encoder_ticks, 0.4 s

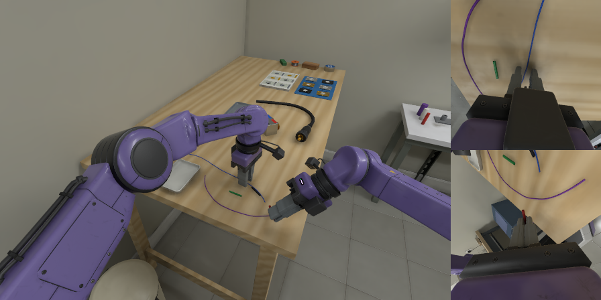R joints 91 31 87 83 110 78 -2, 512 15 58, -24 66 -71, 28 -65 -71, 5. L joints 113 1 31 48 -6 -84 119, 651 121 12, 0 0 -100, 95 -32 0, 20. Torso joints 602. Camera 132 25 531, 76 23 -61, 30 -96 0
3085,2398,3032,2993,3304,2931,2022,5,3329,2054,2397,2590,1981,1090,3403,20,602

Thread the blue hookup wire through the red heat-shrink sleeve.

3085,2397,3032,2992,3304,2932,2021,7,3331,2056,2396,2595,1979,1098,3403,14,602
